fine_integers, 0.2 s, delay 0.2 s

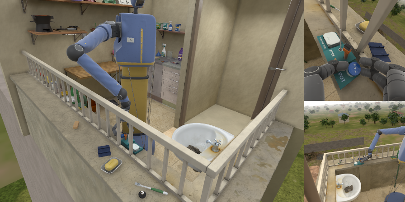R 838 -120 864, 71 -10 -69, 3 -98 17, 26, tips 0 -26 158, 15 22 160, -15 24 161. Base. Camera 1935 -67 1693, -89 12 -43, 11 99 5
83850,-11979,86422,27606,1400,11522,2642,0,-2587,15841,1517,2212,15953,-1517,2396,16078,0,0,0

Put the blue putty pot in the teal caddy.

83807,-12043,86271,27811,1261,11659,2374,0,-2390,15803,1517,2191,15967,-1517,2163,16008,-11,-8,1
